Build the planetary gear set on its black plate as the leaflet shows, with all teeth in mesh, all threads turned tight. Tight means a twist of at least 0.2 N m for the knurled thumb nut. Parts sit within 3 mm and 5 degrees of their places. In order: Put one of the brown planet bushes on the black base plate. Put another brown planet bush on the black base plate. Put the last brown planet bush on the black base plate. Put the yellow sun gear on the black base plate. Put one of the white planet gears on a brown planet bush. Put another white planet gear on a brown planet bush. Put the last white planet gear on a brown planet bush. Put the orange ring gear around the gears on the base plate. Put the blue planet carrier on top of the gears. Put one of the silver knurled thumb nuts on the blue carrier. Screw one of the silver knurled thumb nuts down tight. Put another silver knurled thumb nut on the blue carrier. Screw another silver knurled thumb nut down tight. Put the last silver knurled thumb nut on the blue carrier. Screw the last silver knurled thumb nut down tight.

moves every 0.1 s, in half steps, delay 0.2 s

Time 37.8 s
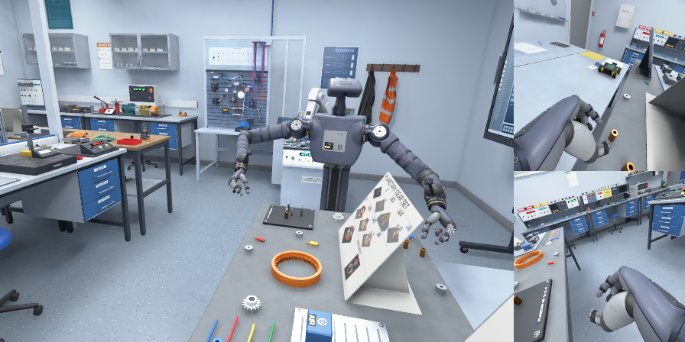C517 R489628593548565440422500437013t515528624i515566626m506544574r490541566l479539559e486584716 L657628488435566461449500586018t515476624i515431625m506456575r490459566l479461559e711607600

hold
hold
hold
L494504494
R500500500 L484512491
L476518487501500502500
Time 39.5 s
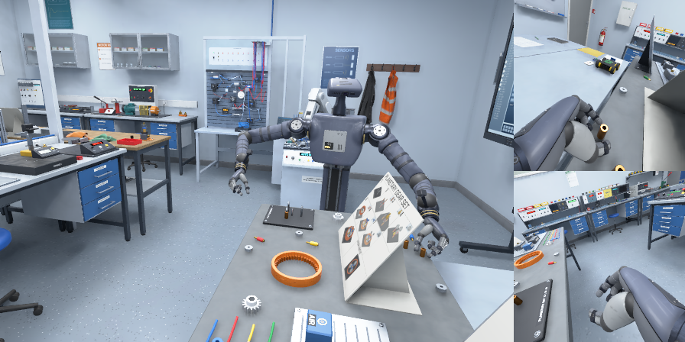C517 R489627593548564440422500437013t515528624i515566626m506544574r490541566l479539559e486584716 L650637483435565461448500586018t515476624i515431625m506456575r490459566l479461559e702611597

Lt500495500i500504500
Lt500496500i500504500
Lt500496500i500504500
Lt500496500i500504500
Lt500496500i500505500
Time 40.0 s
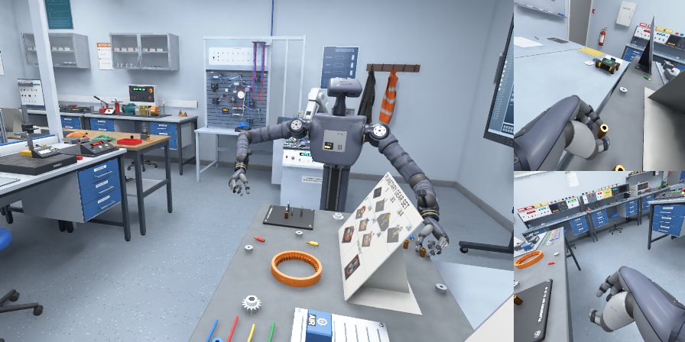C517 R489627593548564440422500437013t515528624i515566626m506544574r490541566l479539559e486584716 L650637483435565461448500586008t515469624i515436625m506456575r490459566l479461559e702611597

Lt499496500i500505500
Lt500499500i500501500
Lt500495498i501505498m500500498r500500499l500500499
Lt501491497i502508497m500500497r500500497l500500497
Li501508497m500500497l501500497
Li501508498m500500497r500500497
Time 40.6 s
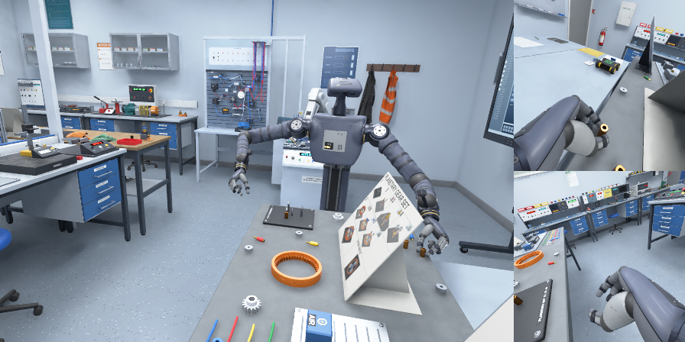C517 R489628593548564440422500437013t515528624i515566626m506544574r490541566l479539559e486584716 L650637483435565461448500586004t515467624i516440625m507456574r490459565l479461559e702611597

Lm500500497r500500497l501499498
Lm500500497l501500498
L500496500m500500497r500500497l500500498
L498480507m500500497l500500498
L498460518m500500497r500499497l500500498e525486504
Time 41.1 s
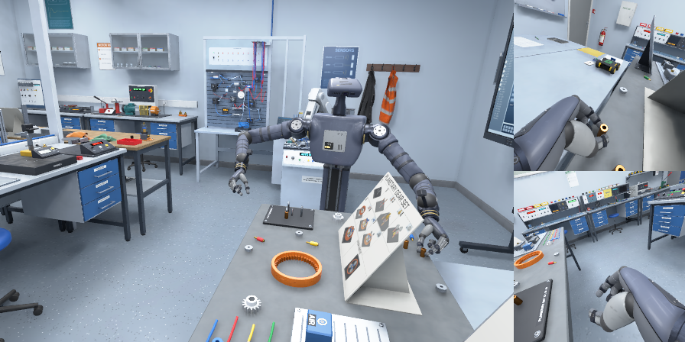C517 R489627593548564440422500437013t515528624i515566626m506544574r490541566l479539559e486584716 L650637483435565461448500586003t515466624i516440625m507456569r490460561l479460555e702611597

L498450541500504500500e543484514
L494450566500508500500m500500497r500499498l500499498
L492460584500510500500
L491468593500512500500
L489478598501512502500m500499499r499499499l500499499
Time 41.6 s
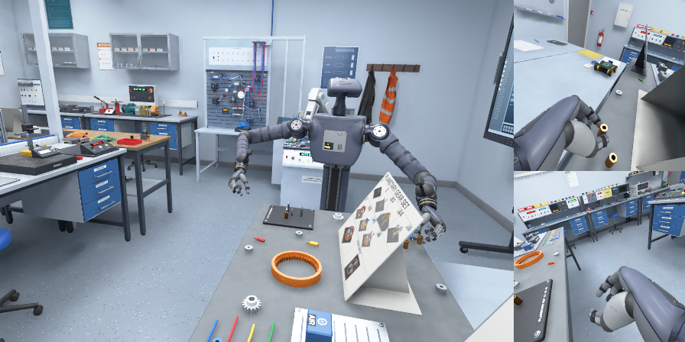C517 R489628593548564440422500437013t515528624i515566626m506544574r490541566l479539559e486584716 L649626494434565463451500587004t515466624i516440625m507456564r490459557l479460552e713608602

L487482598503512501500
L482484598502514499500
L475486596500514500500e545474535
L463488592501514502500e530480525
L450486586501516502500
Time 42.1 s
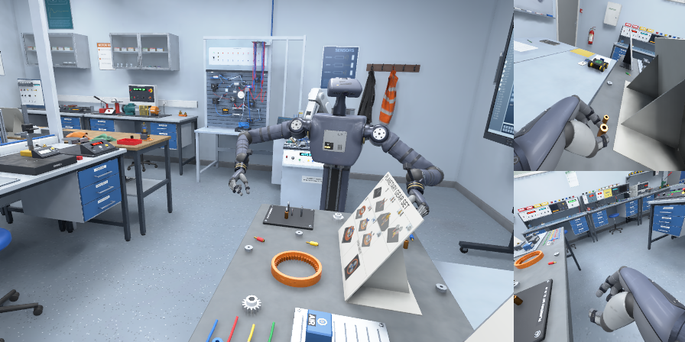C517 R489627593548564440422500437013t515528624i515566626m506544574r490541566l479539559e486584716 L645620521430566470461500592004t515466624i516440625m507455563r490458556l478458551e728603614

L436486574502516499500
L424488561502516499500
L415490546500516500500
L406492534501514502500
L403492525501514502500e426540459
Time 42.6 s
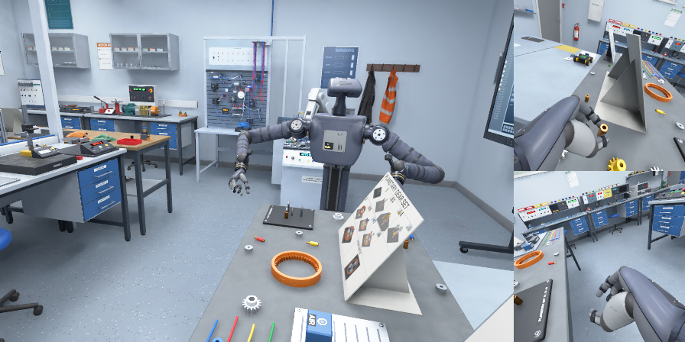C517 R489627593548564440422500437013t515528624i515566626m506544574r490541566l479539559e486584716 L628616542427566481474499597004t515466624i516440625m507455563r490458556l478458551e723608613

L401492521500514500500e423532458
L402492517500514500500e417528460
L401492515500514500500e412524464
L402492510500512500500e411518466
L400494506500512500500e410512469
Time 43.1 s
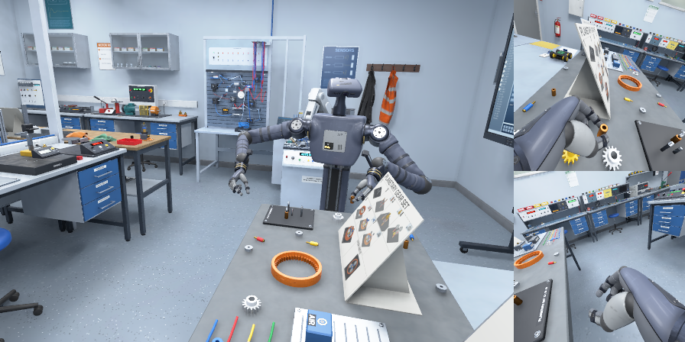C517 R489628593548565440422500437013t515528624i515566626m506544574r490541566l479539559e486584716 L601614549425565491487499599004t515466624i516440625m507455563r490458556l478458551e701618602

L400494505501512502500e411506473
L401494502501512502500e413500476
L401498502500512500500e414496480
L403504501500512500500e418494485
L415512501500510500500e431496493
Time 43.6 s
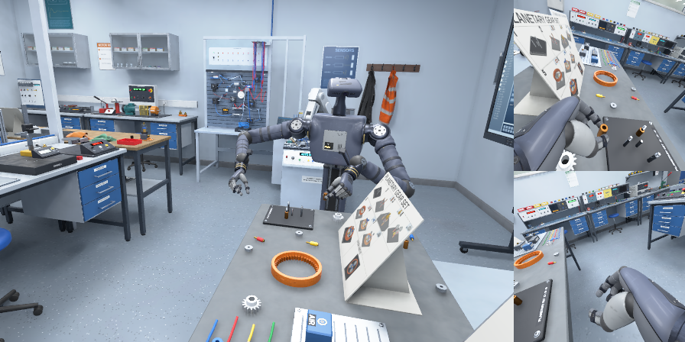C517 R489627593548565440422500437013t515528624i515566626m506544574r490541566l479539559e486584716 L573613550424565500499498600004t515466624i516440625m507455563r490458556l478458551e676619594

L434520500500508500500e449498499
L460524500e470504505
L480526499e488508507
L494518500501500502500
hold
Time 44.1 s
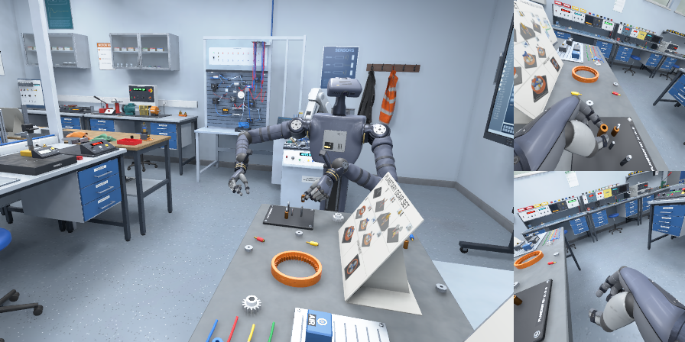C517 R489628593548564440422500437013t515528624i515566626m506544574r490541566l479539559e486584716 L554618551425565506506498600004t515466624i516440625m507455563r490458556l478458551e663619594

hold
hold
hold
L502500499t502492498r500499499
L507502502498500501500
L507504502
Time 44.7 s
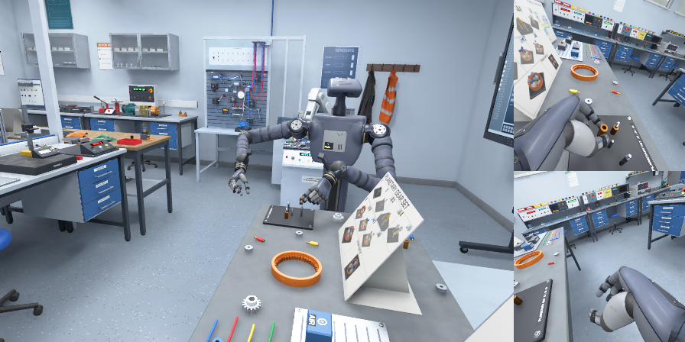C517 R489628593548564440422500437013t515528624i515566626m506544574r490541566l479539559e486584716 L554619551424565506506498600004t515466624i516440625m507455563r490458556l478458551e663619594

L505508502498500501500
L504508501
L502508499
L500508500
L500510500
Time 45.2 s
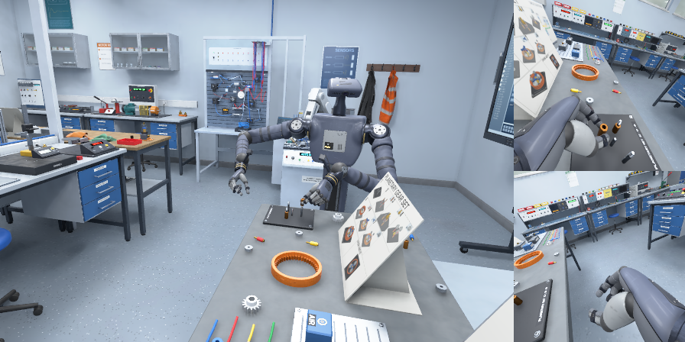C517 R489628593548564440422500437013t515528624i515566626m506544574r490541566l479539559e486584716 L555621551424565505506500600004t517466624i516440625m507455563r490457556l478458551e665621595

L500508500
L500506500
L501504502
hold
hold
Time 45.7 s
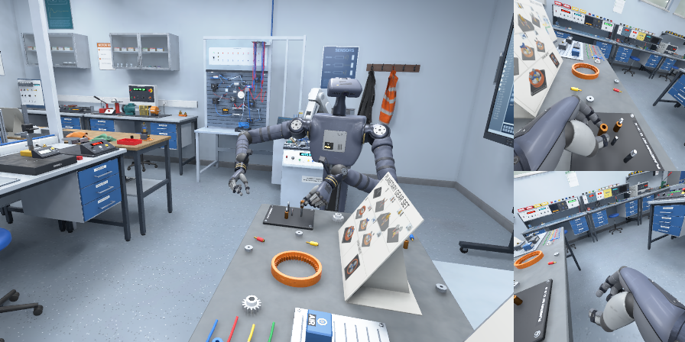C517 R489628593548564440422500437013t515528624i515566626m506544574r490541566l479539559e486584716 L555623551424565505506499600004t517466624i516440625m507455563r490457556l478458551e665621596

hold
L500506500497500499500
L500516500t499492498
L500522500497500499500
L500524500497500499500
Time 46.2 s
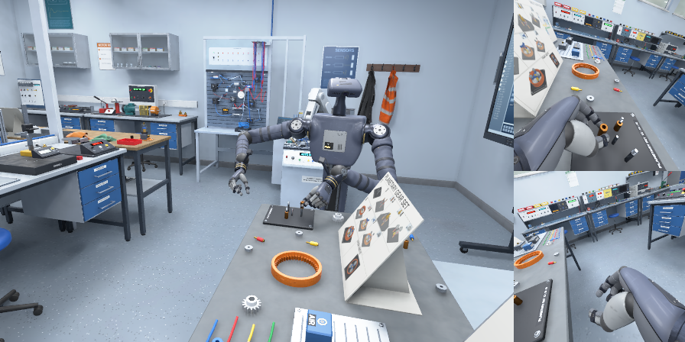C517 R489628593548564440422500437013t515528624i515566626m506544574r490541566l479539559e486584716 L555625551424565505507501600004t516466624i516440625m507455563r490457556l478458551e666622597

L501524502496500499500
L501524502496500499500
L502522499497500499500
L500518500497500499500
L500514500
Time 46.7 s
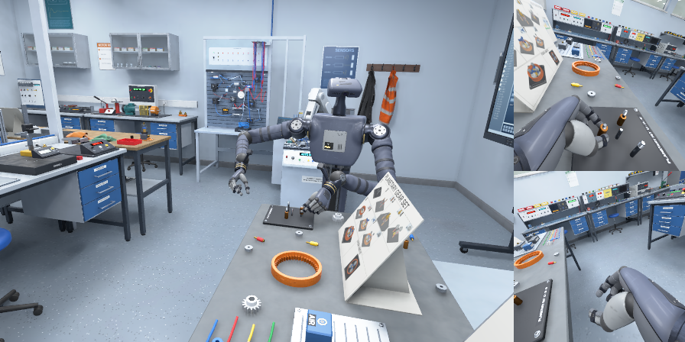C517 R489628593548564440422500437013t515528624i515566626m506544574r490541566l479539559e486584716 L555631551425566503507504600003t516466624i516440625m507455563r490457556l478458551e666624599

L502510499
hold
hold
hold
L500500500497500499500
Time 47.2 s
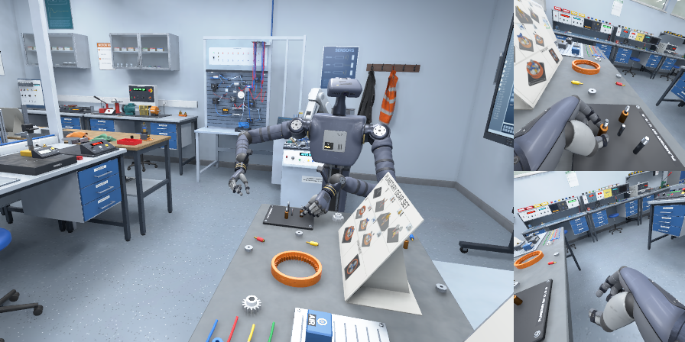C517 R489628593548564440422500437013t515528624i515566626m506544574r490541566l479539559e486584716 L555634551425566502507504600003t516466624i516440625m507455563r490457556l478458551e666625600

Lt500494498i501506498
L500500500500500500500t500498499i500502499
Lt500501500i500499500
Lt500502500i500498500
Lt500503500i500497500
Lt500504500i500496500
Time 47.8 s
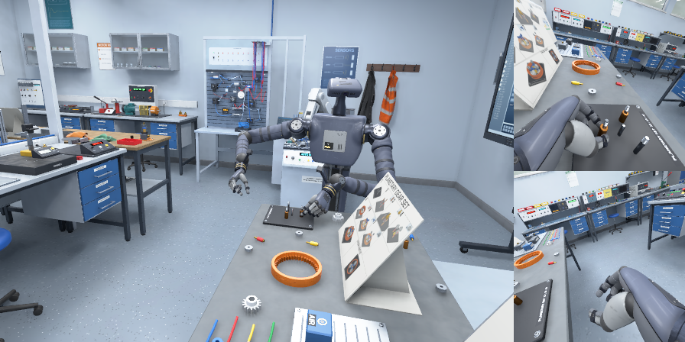C517 R489628593548564440422500437013t515528624i515566626m506544574r490541566l479539559e486584716 L555634551425566502507505600005t516467624i516439625m507455563r490457556l478458551e666625600

Lt500504500m500502503r500502504l500501504
Li499498500m500501503r500501503l500501503
Lm500501507r500502506l501502505
Lm499499505l500500503
Lm499500503l500500503
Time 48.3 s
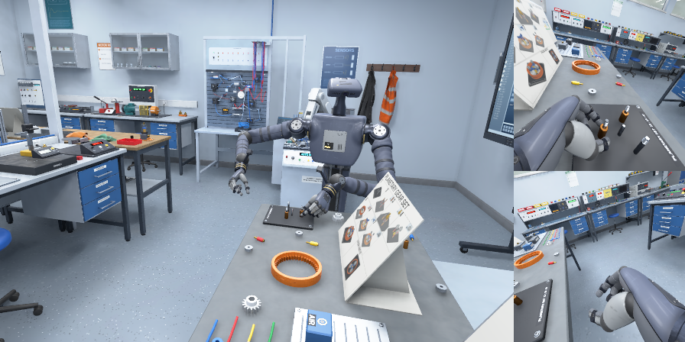C517 R489628593548564440422500437013t515528624i515566626m506544574r490541566l479539559e486584716 L555634551425566502507505600012t516472624i515434625m507456566r490458559l478459554e666625600

Lt499500500m500500502r500500502l500500503
Lm500500502r500500502l500500502
L503496501t500504500i500496500m500500502r500500502l501500501
L506478500t500504500m500500502r500500502l501500501e507490489
L519460499m500500502r500500502e513484483
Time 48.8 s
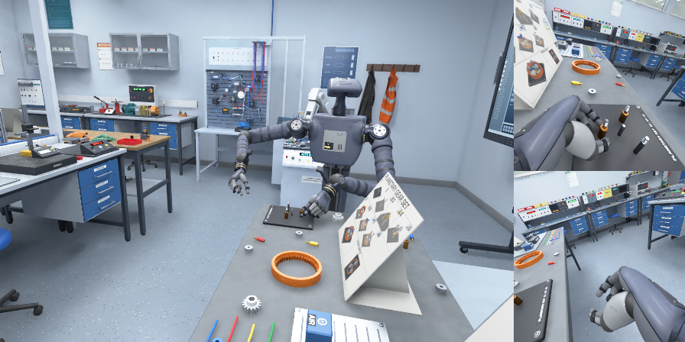C517 R489628593548564440422500437013t515528624i515566626m506544574r490541566l479539559e486584716 L555633551425566502507505600013t515473624i515433625m506456571r490460564l478460558e666625600

L544452499500498500500m500500502l500501501e535486485
L570452498502496499500e556488490
L590464497502496499500e576488498
L600480495501496502500e592488507
L605492496501496502500
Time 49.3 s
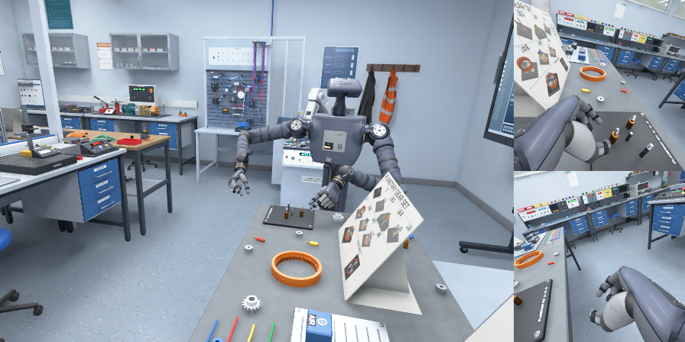C517 R489627593548564440422500437013t515528624i515566626m506544574r490541566l479539559e486584716 L569622551425567500504504600018t515476624i515430625m506457574r490460566l478461560e679622597

L605496496502496499500
L604500494502494499500
L605500491502494499500
L604500488500496500500e600454530
L603502484501494502500e596444531
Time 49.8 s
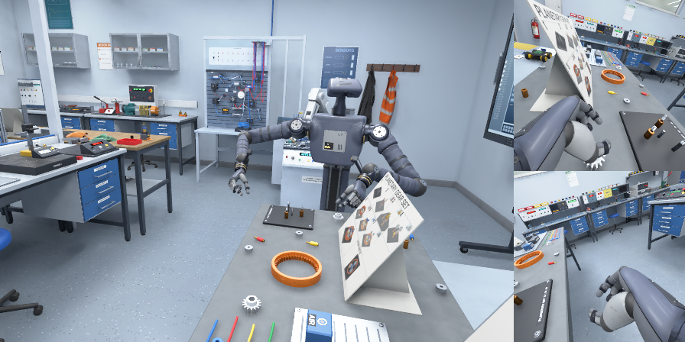C517 R489628593548564440422500437013t515528624i515566626m506544574r490541566l479539559e486584716 L599621549425566497499503600018t515476624i515430625m506457574r490460566l478461560e706616604

L603502480503494501500
L602502476502494499500
L600504470502494499500
L595506463501492502500
L586508445501492502500
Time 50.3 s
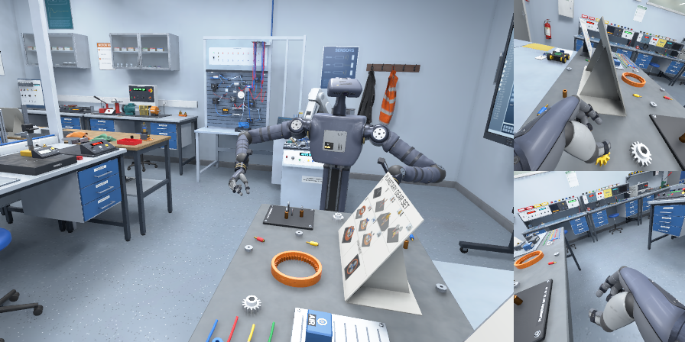C517 R489627593548564440422500437013t515528624i515566626m506544574r490541566l479539559e486584716 L627621543425566493493502600018t515476624i515430625m506457574r490460566l478461560e730599613

L574510428502492499500
L558512415502492499500
L546516409502492499500
L535516404500492500500
L527516403500494500500
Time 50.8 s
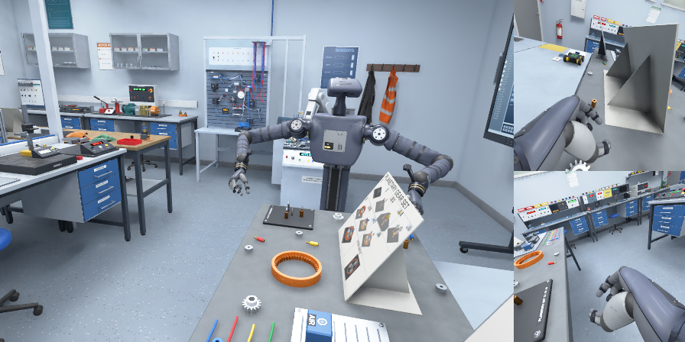C517 R489627593548564440422500437013t515528624i515566626m506544574r490541566l479539559e486584716 L646625522425566489486501599018t515476624i515430625m506457574r490460566l478461560e733592612

L517516413500494500500
L509512426
L505510445502496499500
L503508463
L499504481
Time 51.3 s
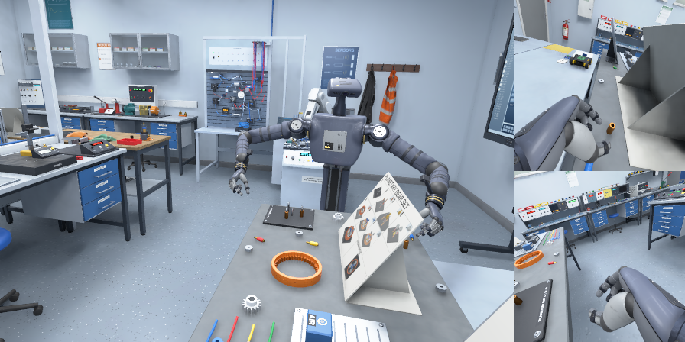C517 R489628593548565440422500437013t515528624i515566626m506544574r490541566l479539559e486584716 L651628500426565486481500598018t515476624i515430625m506457574r490460566l478461560e721598602

L500500494
hold
hold
L491506499
L482512498
L473518497498498501500
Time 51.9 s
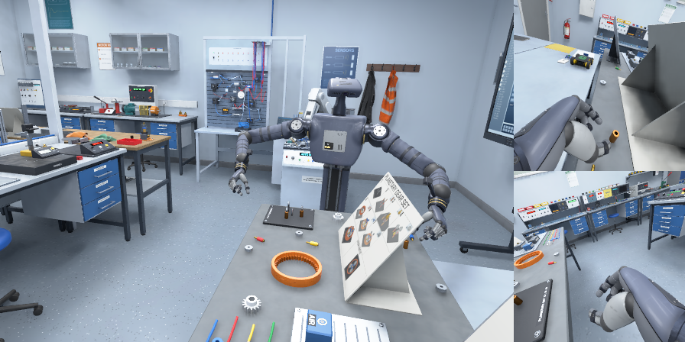C517 R489627593548564440422500437013t515528624i515566626m506544574r490541566l479539559e486584716 L651629498426566486481500598018t515476624i515430625m506457574r490460566l478461560e718599600

L471522496497498499500
L473524497
L480520497
L484518497
L489514498
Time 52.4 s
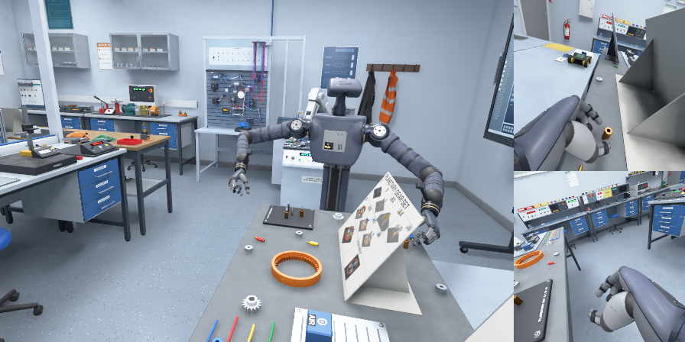C517 R489628593548564440422500437013t515528624i515566626m506544574r490541566l479539559e486584716 L644634497426566485480501598018t515476624i515430625m506457574r490460566l478461560e713604599

hold
hold
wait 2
Lt500496500i500505500
Lt500495500
Lt500495500i500506500
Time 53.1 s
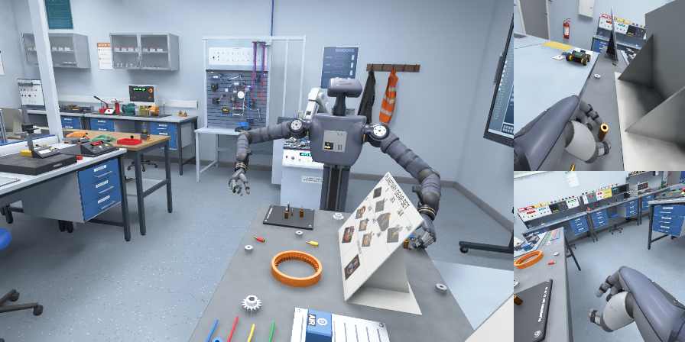C517 R489627593548564440422500437013t515528624i515566626m506544574r490541566l479539559e486584716 L642637496426566484480501598018t515476624i515430625m506457574r490460566l478461560e712605598

Lt500496500i500506500
Lt500496500i500506500
Lt500496500i501506500
Lt500496500i501506500
Lt500499499i500503499
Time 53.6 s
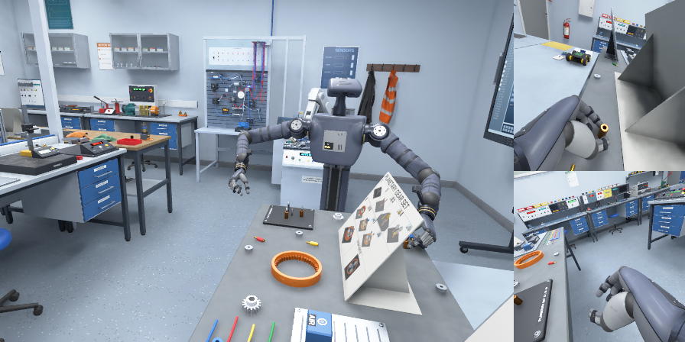C517 R489627593548564440422500437013t515528624i515566626m506544574r490541566l479539559e486584716 L642637496426566485480501598006t515469624i515439626m506457574r490460566l478461560e712605598

Lt501495498i501506497m500500499r500500499l501500499
Lt501491497i502509496m500500497r500500497l501500497
Li501508498
Li501507498m500500497r500500497l501500497
Lm500500497r500500497l501499497
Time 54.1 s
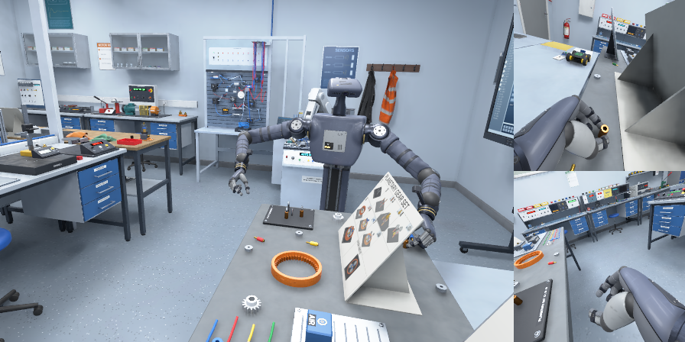C517 R489628593548564440422500437013t515528624i515566626m506544574r490541566l479539559e486584716 L642637496426566485480501598004t515468624i516442625m506456572r490460564l479461558e712605598

Lm500500497
Lm500500497r500500497l500500498
L501496502m500500497l500500498
L500478506m500500497r500499497l500500498
L503458514e520480503
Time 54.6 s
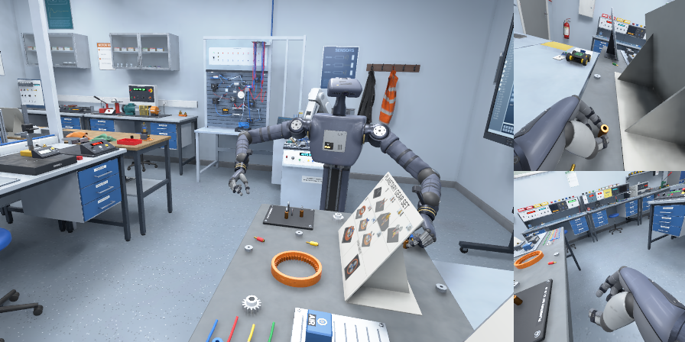C517 R489628593548564440422500437013t515528624i515566626m506544574r490541566l479539559e486584716 L642637496426566485480501598003t515467624i516442625m507456568r490460560l479460554e712605598

L508444533500498500500m500500497l500499499e539472514
L510440556r500499499l500499499
L513448578501496502500
L516458590501494502500m500499499r499499499l500499499
L505466596503494501500
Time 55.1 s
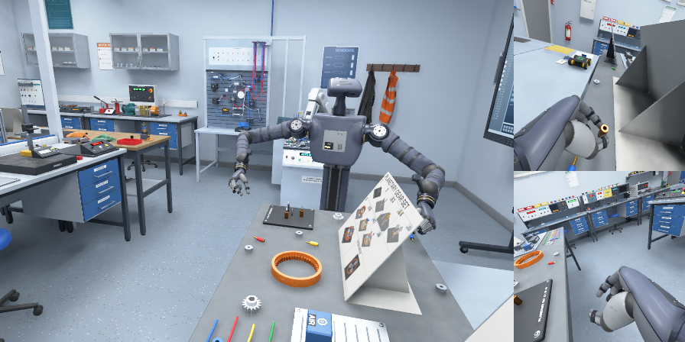C517 R489628593548564441422500437013t515528624i515566626m506544574r490541566l479539559e486584716 L644624506427566483478501598004t515467624i516442625m507456564r490459557l479459552e723598605

L491472597502496499500
L465478591500496500500t502492498r500499499
L443482583501494502500
L426486567503494501500e470546488
L415490554503494501500e446562473
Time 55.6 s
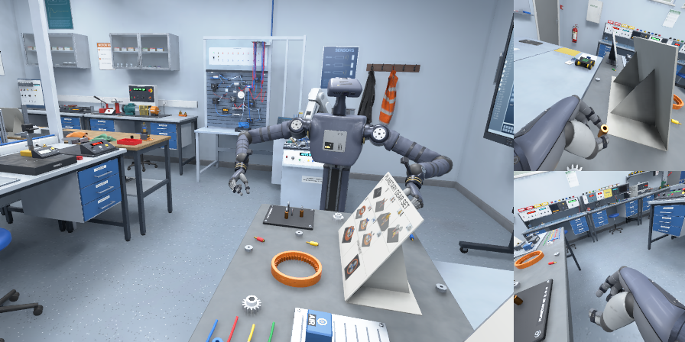C517 R489627593548564440422500437013t515528624i515566626m506544574r490541566l479539559e486584716 L640615531427565478472501596004t515467624i516442625m507455563r490458556l478458551e732594613

L408492544500494500500
L404494539500496500500
L403496537500496500500
L402496534500496500500e395552464
L401496532500496500500e392540467
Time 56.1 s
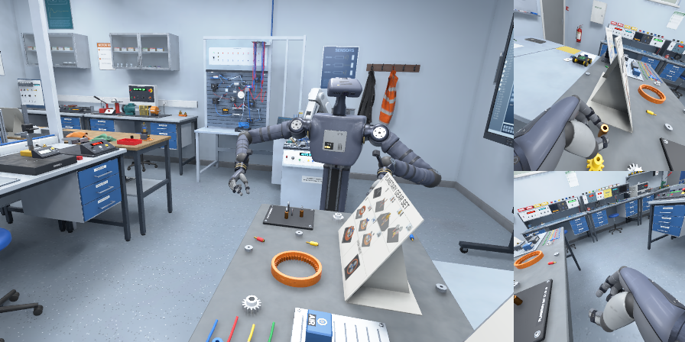C517 R489627593548565440422500437013t515528624i515566626m506544574r490541566l479539559e486584716 L616613544428565475467500594004t515467624i516442625m507455563r490457556l478458551e711613605

L402496529500496500500e388534473
L402496529500496500500e388526479
L401498527500496500500e390518485
L401498525501496502500e390510491
L401498525501496502500e392506497
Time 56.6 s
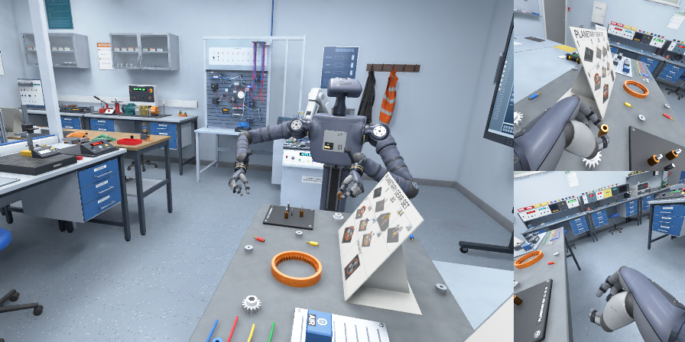C517 R489628593548565440422500437013t515528624i515566626m506544574r490541566l479539559e486584716 L589612553430565472463500593004t516467624i516442625m507455563r490457556l478458551e680621598

L401498525500496500500e396498500
L402500523500496500500e400494505
L402504523500496500500e404490511
L404510524500496500500e410488516
L418514519500496500500e426490518
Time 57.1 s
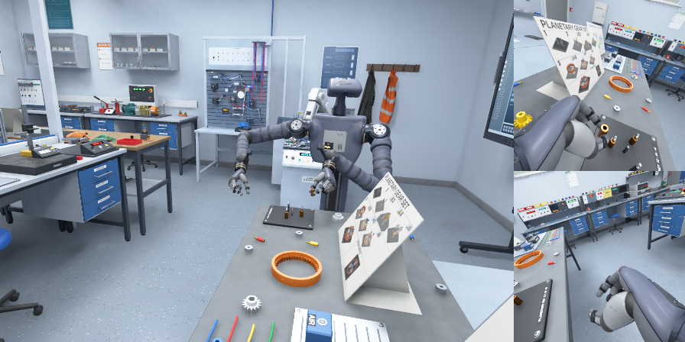C517 R489628593548565440422500437013t515528624i515566626m506544574r490541566l479539559e486584716 L561612559431565469459499591004t516467624i516442625m507455563r490457556l478458551e651621598

L435520515e445494518
L457526511501498502500e469498513
L479526506e490496502
L492516503e501496496
hold
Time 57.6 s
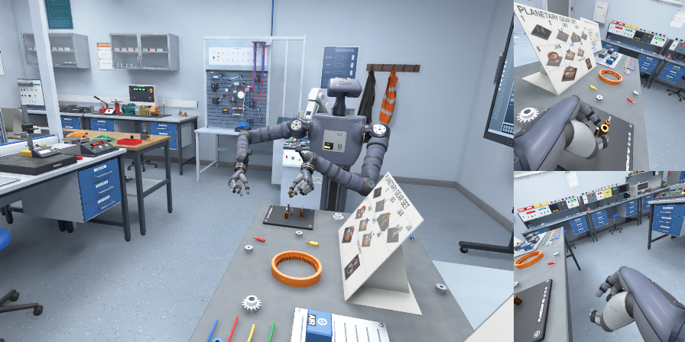C517 R489628593548564440422500437013t515528624i515566626m506544574r490541566l479539559e486584716 L543618563432565467456499590004t516467624i516442625m507455563r490457556l478458551e638619602

hold
hold
L499502498
L501506497497500499500
L502510499
L500512500
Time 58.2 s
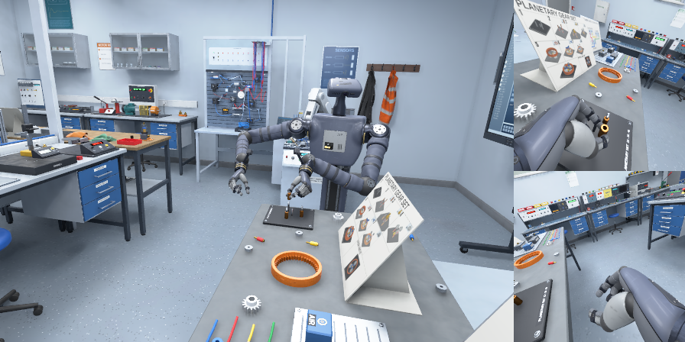C517 R489628593548564440422500437013t515528624i515566626m506544574r490541566l479539559e486584716 L542619563431565467456499590004t516467624i516442625m507455563r490457556l478458551e638619601

L500510500
L500508500
L502508499
L502508499
L500506500
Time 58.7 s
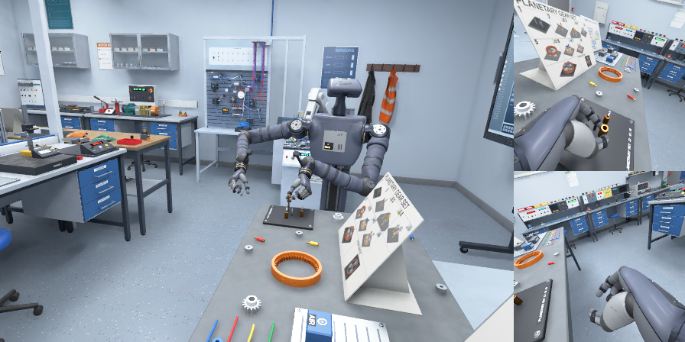C517 R489628593548564440422500437013t515528624i515566626m506544574r490541566l479539559e486584716 L542622563432565467456500590004t516467624i516442625m507455563r490457556l478458551e639620602

hold
hold
hold
L500508500
L501516502
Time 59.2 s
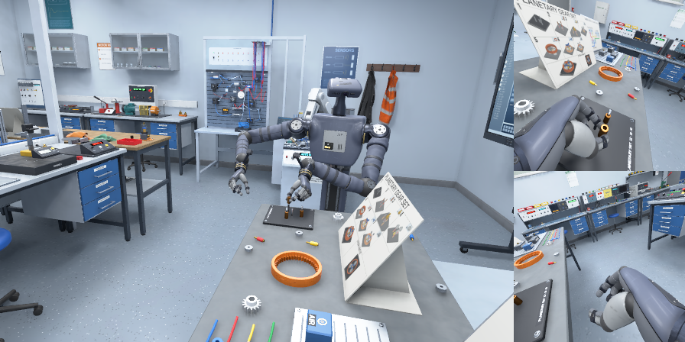C517 R489628593548564440422500437013t515528624i515566626m506544574r490541566l479539559e486584716 L542623563432565466456500590004t516467624i516442625m507455563r490457556l478458551e639620602

L501522502499500498500
L502524499
L500524500
L500524500499500498500
L501522502
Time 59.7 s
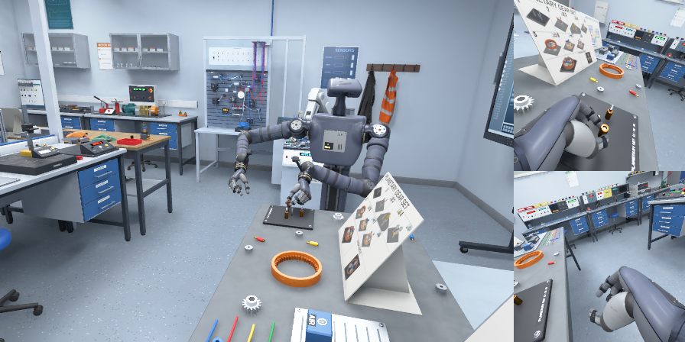C517 R489628593548564440422500437013t515528624i515566626m506544574r490541566l479539559e486584716 L542629563432565466456501590004t516467624i516442625m507455563r490457556l478458551e640622604

L503518501e504500499
L502514499502500499500
L500508500
L500504500
hold
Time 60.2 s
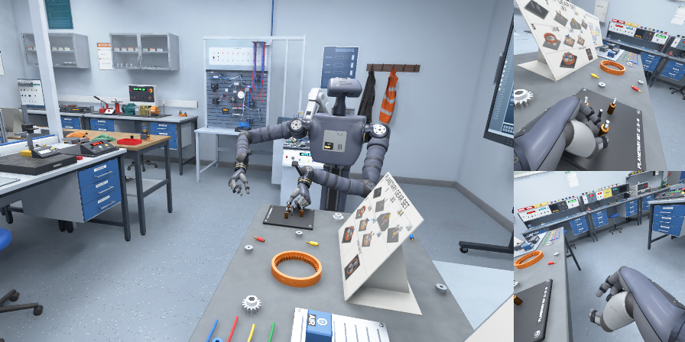C517 R489628593548564440422500437013t515528624i515566626m506544574r490541566l479539559e486584716 L542634563433566467456501590004t516467624i516441625m507455563r490457556l478458551e641623604

hold
Lt500497499i500504499
Lt499500500i500500501
Lt500501500i500498500
Lt500503500i500497499
L500500500t500504500i500496499
hold
Lt500501500i499496500m500500502r500502503l500501501
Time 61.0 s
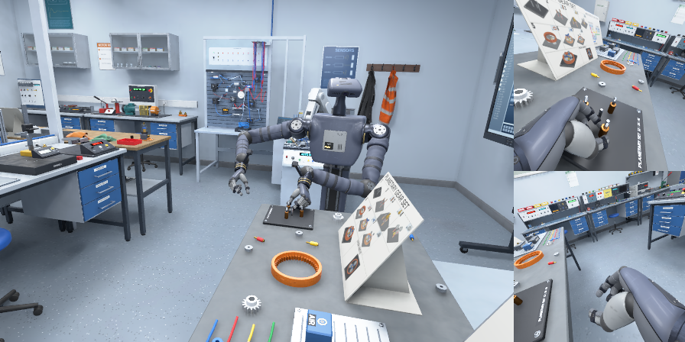C517 R489628593548564440422500437013t515528624i515566626m506544574r490541566l479539559e486584716 L542634563433566467456501590008t516470624i516439625m507455563r490457556l478458551e641623604

Lm500501507r500502506l501502505
Lt499500500m500501505r500502506l500501504
Lm499501507r500500503l500501503
Lt500501500m499500505r500500502l501502503
Lm500500505r500500502
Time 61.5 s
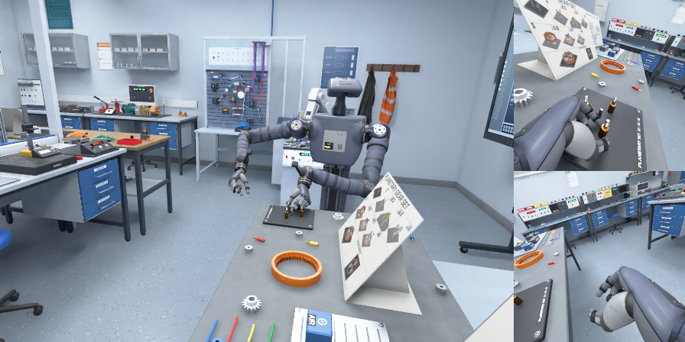C517 R489628593548564440422500437013t515528624i515566626m506544574r490541566l479539559e486584716 L542634563433566467456501590012t515472624i515434625m507456568r490460562l478460555e641623604

Lr500500502l501501502
L503488501t500506500i500494500r500500502l500500501
L506466500r500500502l500499501
L522448496500502500500r500500502
L546440492499504498500l500499501
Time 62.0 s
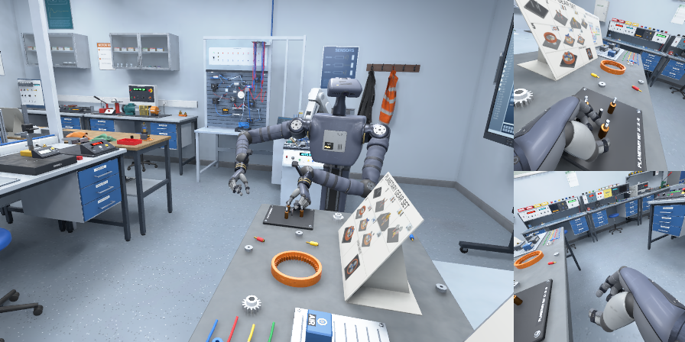C517 R489628593548564440422500437013t515528624i515566626m506544574r490541566l479539559e486584716 L542632563433566467456501590017t515475624i515431625m507457574r490460565l479462558e641622604

L570448487499506498500e557492469
L587464483502506499500e580496469
L599476481502508499500e594502479
L602486482501510497500e603502486
L603490484501508497500e607496491
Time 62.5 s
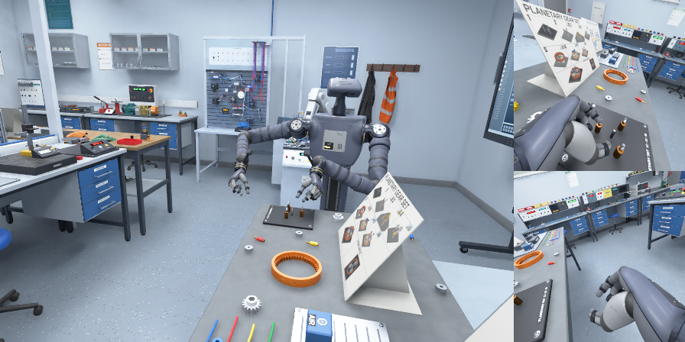C517 R489628593548564440422500437013t515528624i515566626m506544574r490541566l479539559e486584716 L559619560432567470460501592021t515478624i515428625m507456574r490460566l479461559e658621597

L602492482501508497500e609490496
L602496482501510497500e614486503
L601500480501508497500e619480510
L602506482502508499500e622470520
L602514482502510499500e626462531
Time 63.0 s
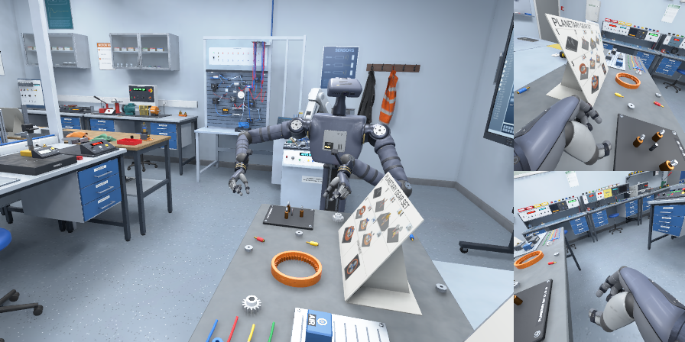C517 R489628593548564440422500437013t515528624i515566626m506544574r490541566l479539559e486584716 L588617556431569477469501595021t515478624i515428625m507456574r490460566l479461559e690618597

L602520482499508498500e622452538
L601524485499508498500
L591524486501508497500
L578522487502508499500
L562520490500506500500
